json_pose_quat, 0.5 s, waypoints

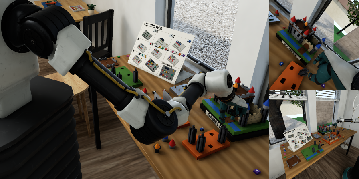R 461 -621 135, -1 0 -100, 79 -61 0, 20, tips 15 22 124, 15 71 125, 7 43 74, -10 40 66, -22 39 60. Base. Camera -420 -629 728, 79 36 -50, 42 -91 0
{"arm": {"position": [0.461, -0.621, 0.135], "rotation": [0.002, -0.897, -0.443, 0.002], "gripper": 0.020, "thumb": [0.015, 0.022, 0.124], "index": [0.015, 0.071, 0.125], "middle": [0.007, 0.043, 0.074], "ring": [-0.010, 0.040, 0.066], "little": [-0.022, 0.039, 0.060]}, "base": [0.000, 0.000, 0.000]}

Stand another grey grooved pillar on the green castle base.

{"arm": {"position": [0.459, -0.614, 0.077], "rotation": [-0.001, -0.898, -0.440, 0.000], "gripper": 0.021, "thumb": [0.015, 0.023, 0.124], "index": [0.015, 0.072, 0.125], "middle": [0.007, 0.044, 0.074], "little": [-0.021, 0.039, 0.059]}}
